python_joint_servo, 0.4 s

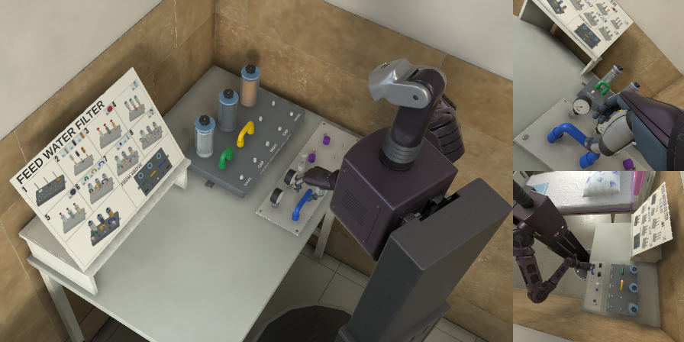R joints 46 48 -116 128 -30 -67 97, 315 -69 85, 24 11 -97, 88 40 26, 30, tips 12 18 104, 20 60 105, 5 61 105, -8 34 55, -18 32 50. Torso joints 783. Base. Camera -347 673 1475, 46 -39 -80, -57 -82 7
arm.servo_j([0.797, 0.836, -2.029, 2.236, -0.525, -1.170, 1.688])
arm.gripper.move(0.030)
arm.move_thumb(0.012, 0.018, 0.104)
arm.move_index(0.020, 0.060, 0.105)
arm.move_middle(0.005, 0.061, 0.105)
arm.move_ring(-0.008, 0.034, 0.055)
arm.move_little(-0.018, 0.032, 0.050)
torso.move(0.783)
base.move(0.000, 0.000, 0.000)

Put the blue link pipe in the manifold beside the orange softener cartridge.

arm.servo_j([0.800, 0.837, -2.026, 2.233, -0.520, -1.164, 1.688])
arm.gripper.move(0.031)
arm.move_middle(0.005, 0.060, 0.105)
arm.move_little(-0.018, 0.033, 0.050)
